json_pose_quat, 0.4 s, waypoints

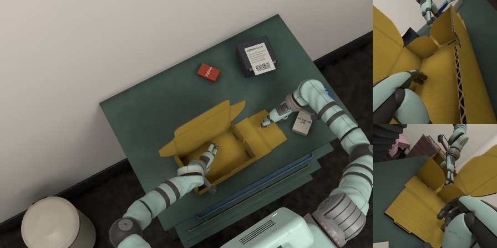R 446 -376 789, 4 19 -98, 22 95 20, 29, tips 13 10 91, 13 68 91, 5 37 62. L 456 -106 778, 2 -2 -100, -51 86 -2, 81, tips 13 31 89, 18 -110 90, 3 -111 91. Base. Camera 37 166 2469, 33 -16 -93, -56 -82 -5
{"right": {"position": [0.446, -0.376, 0.789], "rotation": [0.009, 0.114, 0.989, 0.098], "gripper": 0.029, "thumb": [0.013, 0.010, 0.091], "index": [0.013, 0.068, 0.091], "middle": [0.005, 0.037, 0.062]}, "left": {"position": [0.456, -0.106, 0.778], "rotation": [0.006, -0.267, 0.964, -0.010], "gripper": 0.081, "thumb": [0.013, 0.031, 0.089], "index": [0.018, -0.110, 0.090], "middle": [0.003, -0.111, 0.091]}, "base": [0.000, 0.000, 0.000]}

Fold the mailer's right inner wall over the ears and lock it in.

{"right": {"position": [0.447, -0.365, 0.782], "rotation": [0.012, 0.113, 0.987, 0.109], "gripper": 0.030, "middle": [0.005, 0.037, 0.063]}, "left": {"position": [0.454, -0.103, 0.766], "rotation": [0.000, -0.267, 0.964, 0.002], "thumb": [0.014, 0.025, 0.094], "middle": [0.004, -0.091, 0.099]}}
